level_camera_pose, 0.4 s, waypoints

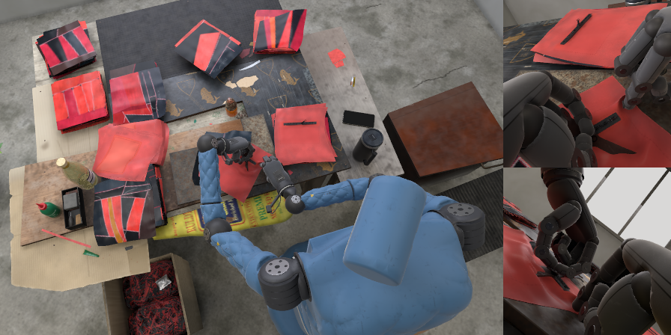R 20 1245 489, -30 75 59, -33 -66 67, 0, tips 24 44 81, 23 47 124, 6 44 75, -13 40 67. L -48 1250 515, 23 94 -26, -66 -4 -75, 0, tips 17 -40 107, 24 -51 109, 6 -45 63, -14 -43 56. Camera 1267, -2 93 36, 100 2 0
R505811372470575559467434567000t500500500i500500500m500500500r500500500 L488812379523594474434496425000t500500500i500500500m500500500r500500500

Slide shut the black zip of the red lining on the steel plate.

R505813372471576558466435568000t499500500i499491496m500500501 L479813382t501498499i500503498m500501503r500501503
